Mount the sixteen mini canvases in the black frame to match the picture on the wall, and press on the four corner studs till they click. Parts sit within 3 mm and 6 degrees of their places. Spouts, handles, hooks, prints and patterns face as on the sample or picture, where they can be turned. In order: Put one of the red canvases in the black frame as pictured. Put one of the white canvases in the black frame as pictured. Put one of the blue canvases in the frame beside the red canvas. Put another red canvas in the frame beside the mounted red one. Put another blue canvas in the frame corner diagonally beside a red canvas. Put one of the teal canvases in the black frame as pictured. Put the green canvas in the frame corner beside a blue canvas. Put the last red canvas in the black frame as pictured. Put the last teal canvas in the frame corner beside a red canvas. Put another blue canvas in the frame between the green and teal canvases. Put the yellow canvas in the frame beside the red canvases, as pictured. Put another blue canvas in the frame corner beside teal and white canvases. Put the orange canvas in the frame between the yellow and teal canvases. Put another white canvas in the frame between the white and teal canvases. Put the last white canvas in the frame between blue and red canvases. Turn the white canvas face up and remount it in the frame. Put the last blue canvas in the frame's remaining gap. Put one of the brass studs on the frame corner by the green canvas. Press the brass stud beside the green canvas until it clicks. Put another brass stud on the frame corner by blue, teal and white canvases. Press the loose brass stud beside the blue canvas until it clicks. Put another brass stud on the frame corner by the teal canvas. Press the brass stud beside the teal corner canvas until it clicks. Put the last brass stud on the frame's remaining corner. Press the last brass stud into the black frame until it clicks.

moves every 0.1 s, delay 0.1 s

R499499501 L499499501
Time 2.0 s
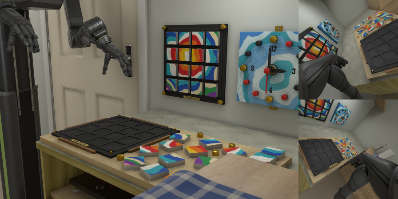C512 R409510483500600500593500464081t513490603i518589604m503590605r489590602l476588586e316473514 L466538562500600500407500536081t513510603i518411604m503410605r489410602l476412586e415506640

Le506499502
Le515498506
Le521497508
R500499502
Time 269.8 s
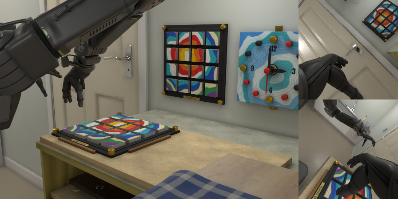C512 R447547483500600501439499579075t513496604i520582605m505583605r492534556l482533550e501472408 L399552575547571552453571448081t513510603i518411604m503410605r489410602l476412586e306556502

R513488491499508500500
hold
hold
hold
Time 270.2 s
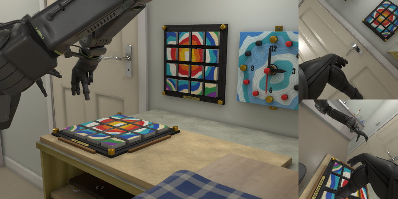C512 R451543480500600500446500584079t513493604i520585605m505585605r492534556l482533550e501471403 L399552575547571552453571447081t513510603i518411604m503410605r489410602l476412586e306556502

hold
hold
hold
hold
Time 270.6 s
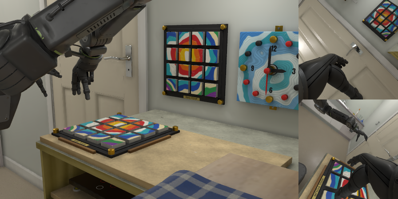C512 R451543480500600500446500584079t513493604i520585605m505585605r492534556l482533550e501471403 L399552575547571552453571447081t513510603i518411604m503410605r489410602l476412586e306556502

hold
hold
hold
hold
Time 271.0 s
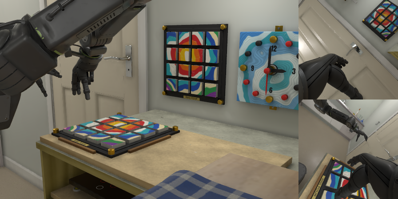C512 R451543480500600500446500584079t513493604i520585605m505585605r492534556l482533550e501471403 L399552575547571552453571447081t513510603i518411604m503410605r489410602l476412586e306556502

done
